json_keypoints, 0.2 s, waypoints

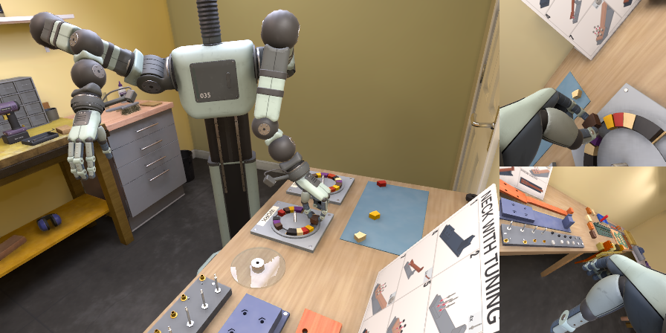R 518 -233 272, 0 0 -100, 100 0 0, 81, tips 13 -10 103, 18 89 104, 3 90 105, -11 90 102. L 465 254 46, 0 -1 -100, -52 -86 1, 6, tips 13 -26 104, 13 -52 105, 6 -38 53, -9 -36 47. Base. Camera 1124 117 526, -90 -3 -43, 1 100 -9
{"right": {"points": [518.2, -233.4, 391.8, 468.2, -233.3, 271.7, 568.8, -233.5, 272.0], "thumb": [12.5, -10.3, 103.3], "index": [17.7, 89.0, 104.3], "middle": [3.3, 89.6, 105.3], "ring": [-10.5, 89.9, 102.2]}, "left": {"points": [465.5, 255.9, 165.7, 458.5, 243.0, 45.9, 472.0, 265.4, 45.6], "thumb": [12.5, -26.0, 104.1], "index": [12.9, -51.9, 105.2], "middle": [5.7, -37.6, 53.0], "ring": [-8.6, -35.9, 46.6]}, "base": [0.0, 0.0, 0.000]}

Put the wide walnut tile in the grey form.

{"right": {"points": [518.1, -233.2, 391.8, 468.2, -233.3, 271.7, 568.8, -233.5, 272.0]}, "left": {"points": [459.8, 249.2, 156.0, 459.4, 246.4, 35.6, 469.9, 263.4, 36.9], "thumb": [14.6, -39.4, 100.1], "index": [15.2, -39.1, 100.8], "middle": [5.7, -37.7, 53.0], "ring": [-8.5, -35.9, 46.5]}}
